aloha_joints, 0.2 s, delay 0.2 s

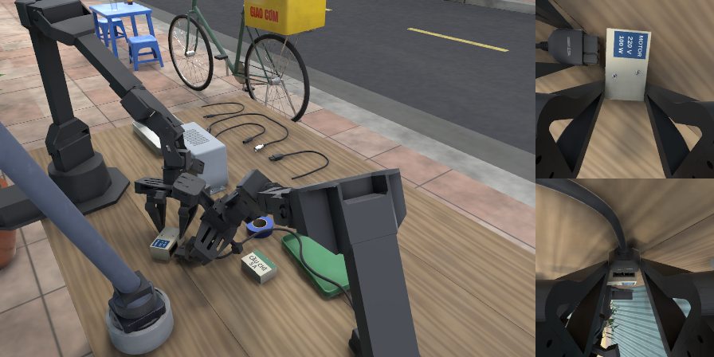R joints 70 34 89 52 41 -91, 146 85 28, -35 56 -75, -82 -57 -4, 33. L joints 64 3 129 25 45 82, 144 161 27, -23 -20 -95, -58 81 -3, 40. Camera -115 -482 577, 52 66 -54, 78 -63 -1
[1.114, 0.060, 2.257, 0.437, 0.790, 1.425, 0.60, 1.226, 0.592, 1.554, 0.910, 0.723, -1.589, 0.50]

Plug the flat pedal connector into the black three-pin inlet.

[1.114, 0.060, 2.257, 0.438, 0.790, 1.425, 0.53, 1.234, 0.598, 1.541, 0.903, 0.720, -1.578, 0.43]
